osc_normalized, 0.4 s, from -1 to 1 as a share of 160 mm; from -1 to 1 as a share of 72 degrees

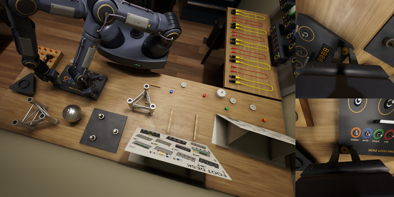R 389 -424 55, 0 0 -100, -10 99 0, 34. L 402 -164 56, 0 0 -100, 90 44 0, 23. Base. Camera 688 239 858, -39 -7 -92, -26 97 3

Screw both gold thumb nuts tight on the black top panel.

[0.003, 0.000, 0.000, 0.002, 0.002, 0.526, 0.39, 0.000, 0.005, -0.005, 0.002, 0.000, -0.522, 1.00, 0.000, 0.000, 0.000]
